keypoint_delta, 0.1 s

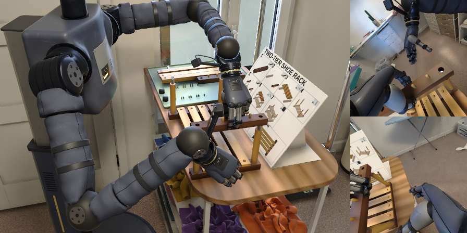R 114 642 757, -10 65 75, 86 43 -26, 96, tips 15 -12 123, 21 106 124, 4 106 125, -13 107 122, -28 104 102. L 162 602 895, 0 100 1, -23 -1 97, 29, tips 15 -24 124, 23 -69 125, 6 -69 125, -10 -43 56, -22 -42 51. Base. Camera 806, 0 55 84, 100 1 0

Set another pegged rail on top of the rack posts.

R500500500t500500500 L501509500503501486496500514t501488497i499507498m500507498r500501500l500500500 B500500500
